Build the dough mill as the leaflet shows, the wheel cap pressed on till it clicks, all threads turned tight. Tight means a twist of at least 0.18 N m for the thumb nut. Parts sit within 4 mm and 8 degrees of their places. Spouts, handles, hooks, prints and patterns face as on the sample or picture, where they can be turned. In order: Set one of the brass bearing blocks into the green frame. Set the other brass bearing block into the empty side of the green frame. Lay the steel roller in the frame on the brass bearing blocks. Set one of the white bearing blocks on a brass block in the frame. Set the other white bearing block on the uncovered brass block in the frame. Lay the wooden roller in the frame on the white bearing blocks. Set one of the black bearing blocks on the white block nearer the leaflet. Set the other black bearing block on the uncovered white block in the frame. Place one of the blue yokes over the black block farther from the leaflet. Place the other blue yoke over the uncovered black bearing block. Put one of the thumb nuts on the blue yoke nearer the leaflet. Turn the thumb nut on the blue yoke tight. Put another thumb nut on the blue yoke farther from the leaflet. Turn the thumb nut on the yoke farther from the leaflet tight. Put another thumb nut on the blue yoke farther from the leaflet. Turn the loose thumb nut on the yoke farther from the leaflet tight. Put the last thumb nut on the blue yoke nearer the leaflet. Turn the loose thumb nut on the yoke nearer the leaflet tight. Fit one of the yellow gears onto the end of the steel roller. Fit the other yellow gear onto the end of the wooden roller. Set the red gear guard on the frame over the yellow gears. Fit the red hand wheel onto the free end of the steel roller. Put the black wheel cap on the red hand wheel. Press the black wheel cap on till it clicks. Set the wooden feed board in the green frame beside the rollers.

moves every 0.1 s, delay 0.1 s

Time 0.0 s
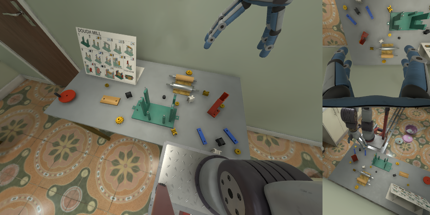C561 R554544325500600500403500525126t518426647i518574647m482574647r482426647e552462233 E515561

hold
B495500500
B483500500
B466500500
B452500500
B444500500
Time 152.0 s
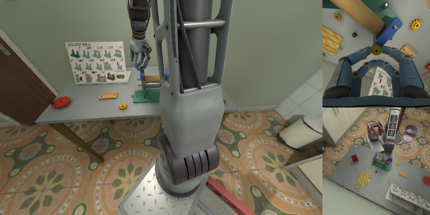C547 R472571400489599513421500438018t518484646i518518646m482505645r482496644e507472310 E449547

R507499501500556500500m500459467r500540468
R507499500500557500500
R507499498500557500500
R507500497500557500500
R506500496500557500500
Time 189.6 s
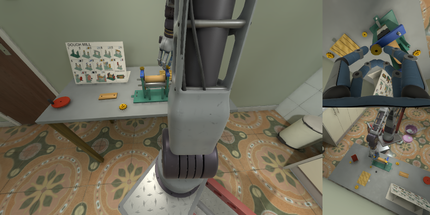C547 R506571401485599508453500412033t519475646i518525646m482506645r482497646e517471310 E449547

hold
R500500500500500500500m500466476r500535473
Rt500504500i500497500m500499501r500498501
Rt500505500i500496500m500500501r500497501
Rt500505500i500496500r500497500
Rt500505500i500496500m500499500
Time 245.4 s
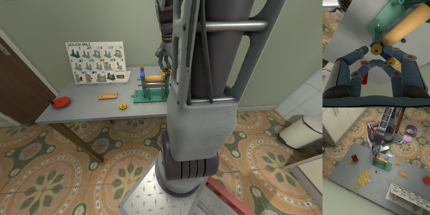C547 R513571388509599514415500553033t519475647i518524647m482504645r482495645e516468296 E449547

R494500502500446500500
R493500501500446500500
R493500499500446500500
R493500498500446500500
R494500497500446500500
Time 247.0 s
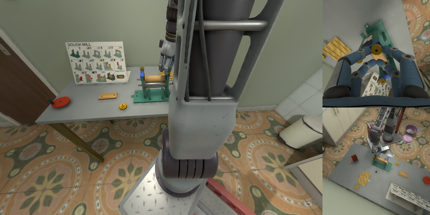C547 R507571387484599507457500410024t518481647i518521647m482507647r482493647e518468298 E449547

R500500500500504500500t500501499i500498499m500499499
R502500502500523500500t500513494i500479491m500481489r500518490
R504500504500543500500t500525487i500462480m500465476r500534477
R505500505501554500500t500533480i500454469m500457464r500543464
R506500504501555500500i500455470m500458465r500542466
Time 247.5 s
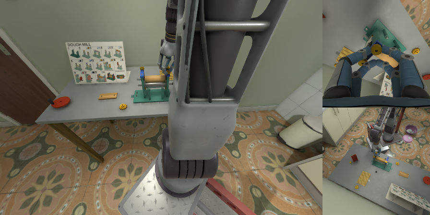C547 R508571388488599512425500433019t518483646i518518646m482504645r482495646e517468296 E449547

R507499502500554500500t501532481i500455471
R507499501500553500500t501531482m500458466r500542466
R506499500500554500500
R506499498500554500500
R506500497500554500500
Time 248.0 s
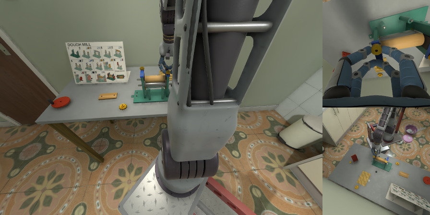C547 R512572389504598517402500521018t519484646i518518646m482504645r482495645e517467294 E449547

R506500496500555500500
R505500495500557500500
R503499494500558500500
R502499493500559501500
R501500493500559501500
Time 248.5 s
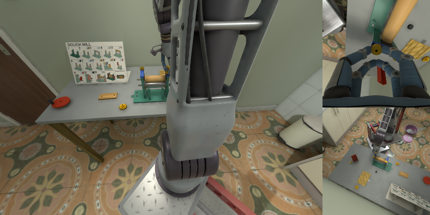C547 R515571386517598506463500593018t519484646i518518646m482504645r482495645e515468298 E449547

R499500493500559500500
R498500493500559500500
R496499494500560500500
R495499495500560501500
R494500496500559501500
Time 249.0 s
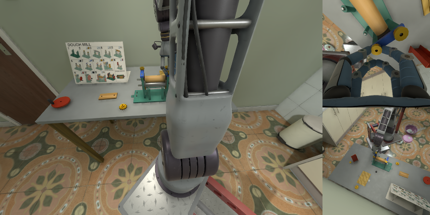C547 R514572382514598489561500579018t519484646i518518646m482504645r482495645e515469303 E449547

R493500497500559500500
R493499499500560500500
R492499500500560500500
R493500502501559501500
R493500503501559500500
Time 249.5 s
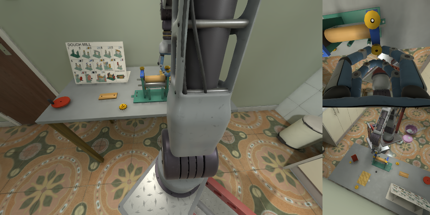C547 R510572380498598482599500489018t519484646i518518646m482504645r482495645e516470306 E449547

R494499504501559500500
R495499506500559500500
R496499507500559501500
R498499507500559500500
R499499506501551500500
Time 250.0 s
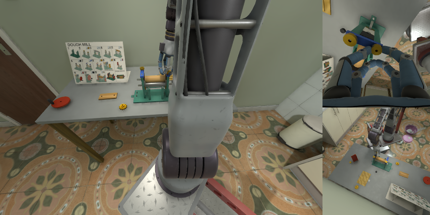C547 R507572383484598492541500409018t519484646i518518646m482504645r482495645e518469303 E449547

R500499504501530500500
Rt499531482i501455471
Ri501455471
Ri501455471
R500499500i501455471
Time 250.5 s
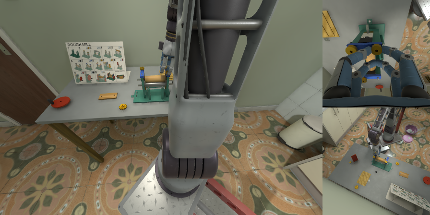C547 R507572384482598499506500400018t518484646i518518646m482504645r482495645e518469300 E449547

Rt501531482i501455471
Ri501455471
R500498500i501455471
Rt500531482i501455471
Ri501455471
Ri501455471
Rt500520490i501465481
Rt500488500i500507499
Rt500482499i500510499
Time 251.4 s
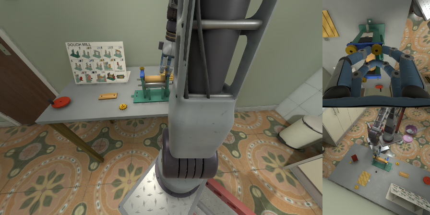C547 R507572384482598499506500400018t518484646i518518646m482504645r482495645e518469300 E449547

Rt500482499
R500500500t500495500i500508500
Rt500506501i500501501
Rt500509501i500497501
Rt500506501i500496501
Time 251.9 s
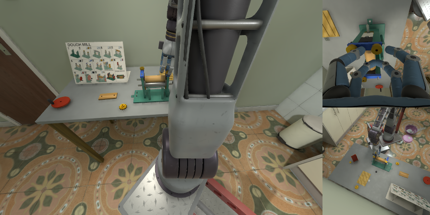C547 R507571384482598499506500400043t518470645i518529645m482504645r482495645e518469300 E449547

hold
hold
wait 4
R500501500
hold
hold
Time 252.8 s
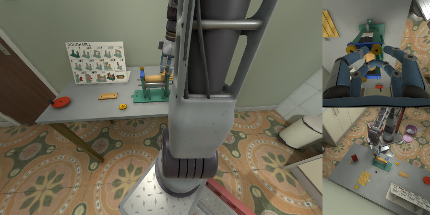C547 R507571384483598499506500400033t518475646i518525646m482504645r482495645e518469300 E449547

hold
R501500497500477500500
R502500494500454500500
R503500493500442500500
R503500494500442500500
R505501495500441499500
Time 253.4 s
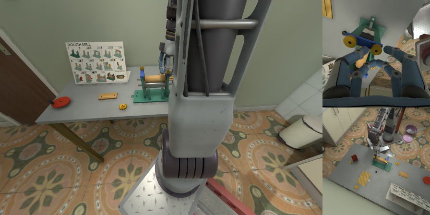C547 R508571382485598491554501416033t518475646i518525646m482504645r482495645e518469303 E449547

R506500496500441499500
R507500497499441500500
R507500499499441500500
R507500500500441500500
R507500501500441500500
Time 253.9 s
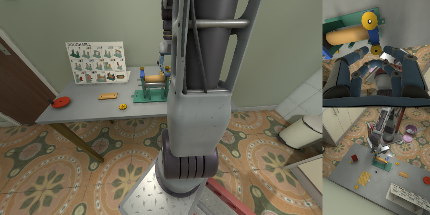C547 R511572380500598482600500503033t518475646i518525646m482504645r482495645e516470306 E449547

R507500503500442500500
R506500505500442500500
R505499506500441500500
R503500506500441500500
R502500507500441500500
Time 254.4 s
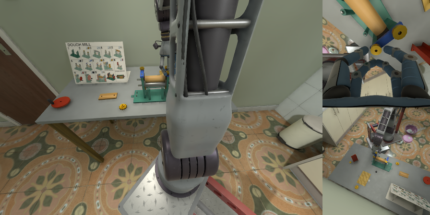C547 R515571382515598491549500587033t518475646i518525646m482504645r482495645e515469303 E449547

R501500507500441500500
R499500507500441500500
R498500507500442500500
R497500507500443500500
R496499506500443500500
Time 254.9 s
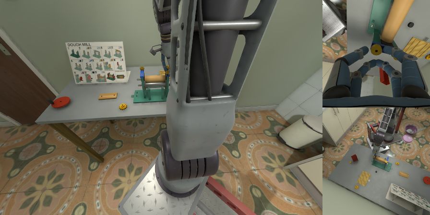C547 R515572386515599508451500587033t518476646i518525646m482504645r482495645e515468298 E449547

R494500504500444500500
R493500503500446500500
R494500502500447500500
R494500500500446500500
R493500499500446500500
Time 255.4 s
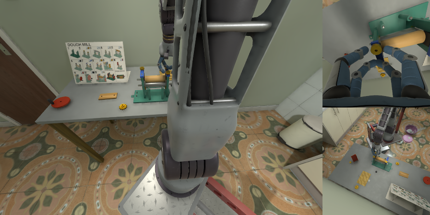C547 R512571389502599517400500509033t518476646i518525646m482504645r482495645e517468294 E449547

R493500498500446500500
R494500497500445500500
R495500496500444500500
R496500496500451500500
R497500498500471500500
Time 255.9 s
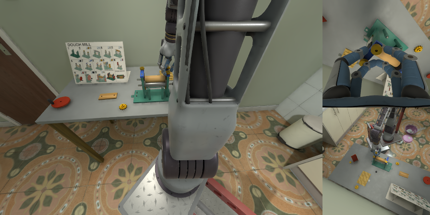C547 R508571387487599511435500424033t518476646i518525646m482504645r482495645e517468296 E449547

R499500499500489500500
hold
hold
Rt500502500i500498500m500490495r500510496
Rt500504500i500496500m500501501r500500501
Rt500504500i500496500m500502501r500499501
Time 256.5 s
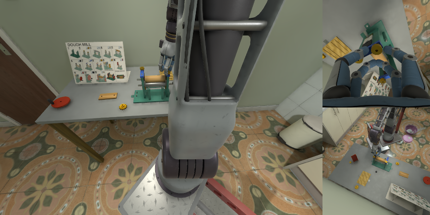C547 R507571387484599507457500410031t518477646i518524646m482505646r482494646e518468298 E449547

Rt500504500i500496500
Rt500504501i500496501
R500500500500504500500t500504500i500501500m500501499
R502500502500523500500t500505500i500501500r500502500
R504500504500544500500t500512495i500481493m500483491r500517491
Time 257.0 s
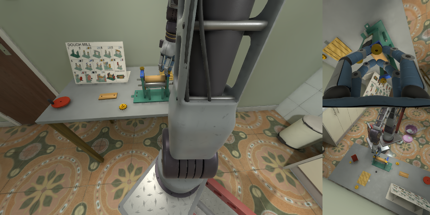C547 R507571387485599508453500412023t518482647i518521647m482508647r482493647e518468297 E449547

R505500504500554500500t500524488i500464482m500467479r500533478
R506501503500555500500t500533480i500453470m500457466r500542464
R506500502501554500500t500532480r500541465
R506500501501554500500i500455471
R506500500500553500500m500458467r500542465
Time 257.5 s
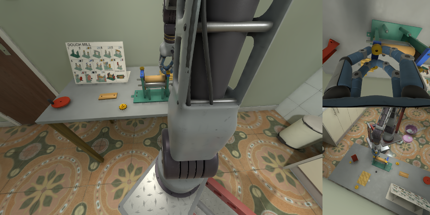C547 R511572389497598517401500484018t518484646i518519646m482504645r482496646e517468294 E449547

R506500498500554500500t500531481
R506500497500554500500
R505499496500555500500
R505500495500557500500
R504500494500558500500
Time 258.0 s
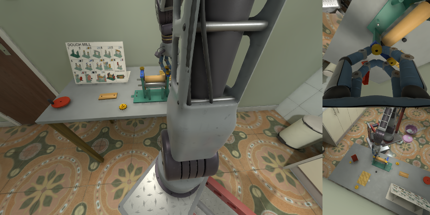C547 R514572387512598512429500571018t518484646i518519646m482504645r482495646e516468295 E449547

R502499494500559500500
R501500493500559500500
R499500493500559500500
R498500493500559501500
R497500494500560501500
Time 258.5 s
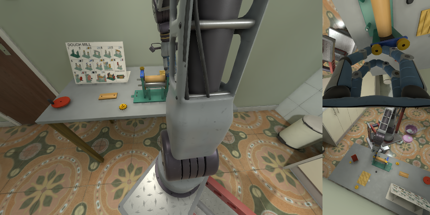C547 R515572383517598496523500597018t518484646i518519646m482504645r482495646e515469301 E449547

R496499495500560500500
R494499496500559500500
R493500497500559500500
R493500498500559500500
R493499500500559500500
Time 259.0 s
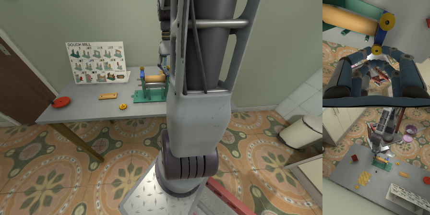C547 R512572380505598483596500529018t518484646i518519646m482504645r482495646e515470306 E449547

R493499501500559501500
R494499503500559501500
R494499504500559500500
R495499505500559500500
R496499506501559500500
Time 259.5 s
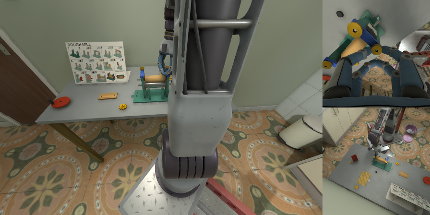C547 R508572381488598487574500433018t518484646i518519646m482504645r482495646e517470305 E449547

R497499507501559500500
R498499506500551500500
R500499504500530500500
R500499501
Rt502531482i499455470
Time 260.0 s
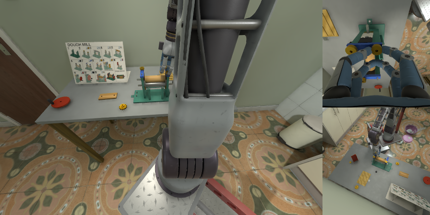C547 R507572384482598499507500400018t517484646i518519646m482504645r482495646e518469301 E449547

Ri499455470
Rt500502498i499486494
Rt499485499i500511500
Rt498483499
Rt499483499i500512500
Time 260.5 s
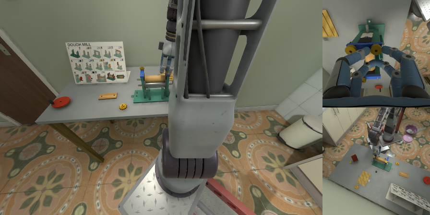C547 R507572384482598499507500400030t517476645i518522646m482504645r482495646e518469301 E449547

Rt501499501i500504501
Rt502508502i500497501
hold
Rt501505501i500496500
hold
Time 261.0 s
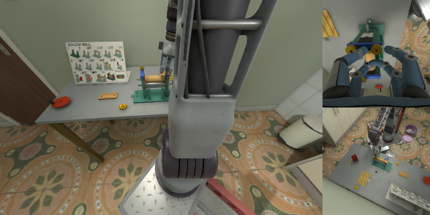C547 R507571384483598499506500400036t518474647i518526647m482504645r482495646e518469300 E449547

hold
hold
R501500498500479500500
R501500495500458500500
R502501494500447500500
R503501494500446500500
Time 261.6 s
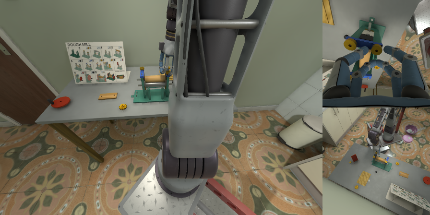C547 R507571383484598493542500409034t518475647i518525647m482504645r482495646e518469302 E449547

R505501495500446500500
R505499496500446500500
R506500496500446500500
R506500498500446500500
R507500499500446500500
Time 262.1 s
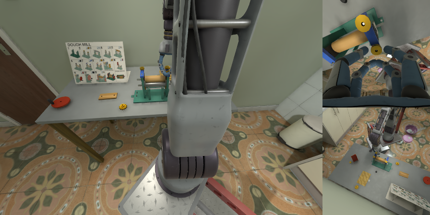C547 R510572380496599483598500481034t518475647i518525647m482504645r482495646e517470306 E449547

R507500501500445499500
R507500502500446499500
R505500503500449500500
R503500502500467500500
hold
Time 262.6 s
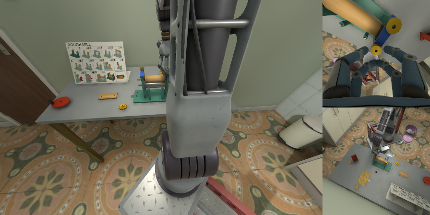C547 R514572381511599487575500566034t518475647i518525647m482504645r482495646e515470305 E449547

R500500500500498500500
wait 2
Rt500502500i500498500m500476487r500524486
Rt500506500i500495500m500501502r500499501
Ri500495500m500501501
Rt500506500i500495500m500501500r500499500
Rt500506500i500495500
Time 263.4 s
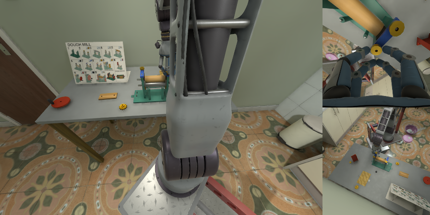C547 R514572381512599488572500570025t518480647i518521647m482506647r482493647e515470304 E449547

R500500500500503500500t500502499i500498499
R498500498500521500500t500513494i500480492m500482490r500519490
R496500497500542500500t500526487i500464481m500466477r500535476
R494500498500553500500t501533480i500455470m500458465r500543464
R494500499500552500500i500455471m500459467
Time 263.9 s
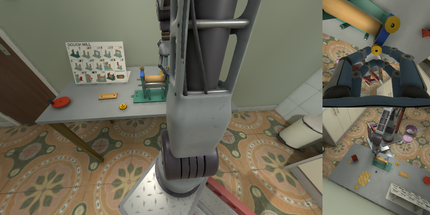C547 R513572381508599485588500547020t517483646i518519646m482505645r482495646e515470305 E449547

R496500499500534500500r500542466
R498499500500515500500t501532481m500459467
hold
hold
Rt501513493i500474487m500475484r500527483
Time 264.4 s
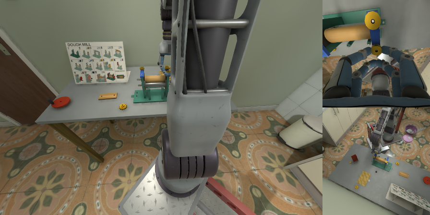C547 R511572380500598483600500500018t517484646i518518645m482504645r482495645e516470306 E449547

Rt500481500i500510500m500509501r500491500
Rt501483499i500509499
Rt501481499i500510499m500511501r500490500
Rt501496500i500510500m500512501r500488501
Rt501505501i500504501m500512501r500487501
Ri500500502m500512501r500488501
